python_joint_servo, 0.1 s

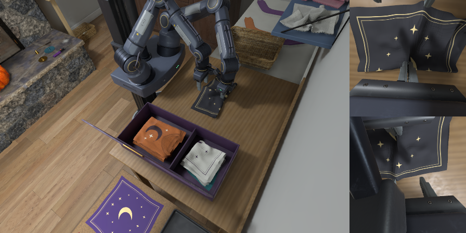R joints -71 65 -62 107 47 51 -9, 409 -20 73, 2 1 -100, -3 -100 -1, 59. L joints -10 66 23 72 -43 65 -135, 531 -8 35, -7 0 -100, 4 100 0, 2. Torso joints 484. Base. Camera 808 -731 936, -39 42 -82, 82 56 -10
right.servo_j([-1.235, 1.129, -1.079, 1.860, 0.828, 0.892, -0.149])
right.gripper.move(0.059)
left.servo_j([-0.168, 1.144, 0.398, 1.250, -0.742, 1.130, -2.349])
left.gripper.move(0.002)
torso.move(0.484)
base.move(0.000, 0.000, 0.000)

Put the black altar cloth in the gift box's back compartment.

right.servo_j([-1.215, 1.173, -1.049, 1.816, 0.844, 0.895, -0.127])
left.servo_j([-0.170, 1.146, 0.402, 1.233, -0.732, 1.157, -2.358])
